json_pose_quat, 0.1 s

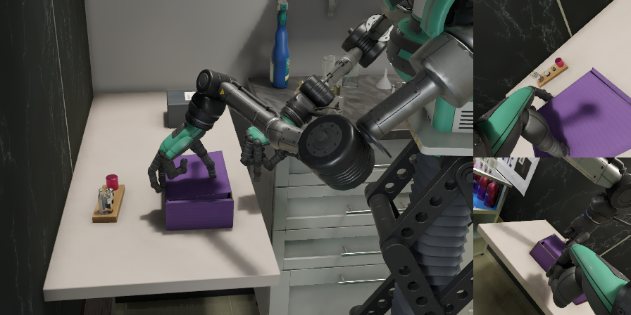R 352 -32 73, 22 16 -96, 84 48 27, 0, tips 21 44 81, 18 48 125, 6 44 75, -10 40 66, -22 39 60. L 503 0 76, -19 -3 -98, -97 -15 19, 96, tips 16 10 122, 23 -97 126, 6 -106 126, -10 -40 66, -21 -39 60. Base. Camera 347 1094 660, 4 -90 -44, -100 -5 2
{"right": {"position": [0.352, -0.032, 0.073], "rotation": [0.054, 0.496, 0.858, 0.123], "gripper": 0.000, "thumb": [0.021, 0.044, 0.081], "index": [0.018, 0.048, 0.125], "middle": [0.006, 0.044, 0.075], "ring": [-0.010, 0.040, 0.066], "little": [-0.022, 0.039, 0.060]}, "left": {"position": [0.503, 0.000, 0.076], "rotation": [0.073, 0.757, -0.647, -0.063], "gripper": 0.096, "thumb": [0.016, 0.010, 0.122], "index": [0.023, -0.097, 0.126], "middle": [0.006, -0.106, 0.126], "ring": [-0.010, -0.040, 0.066], "little": [-0.021, -0.039, 0.060]}, "base": [0.000, 0.000, 0.000]}

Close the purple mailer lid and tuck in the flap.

{"right": {"position": [0.352, -0.033, 0.073], "rotation": [0.053, 0.496, 0.858, 0.122], "index": [0.017, 0.049, 0.124], "ring": [-0.009, 0.040, 0.066]}, "left": {"position": [0.502, 0.000, 0.075], "rotation": [0.011, 0.759, -0.651, -0.010], "gripper": 0.092, "thumb": [0.015, 0.008, 0.123], "index": [0.023, -0.092, 0.127], "little": [-0.021, -0.039, 0.059]}}
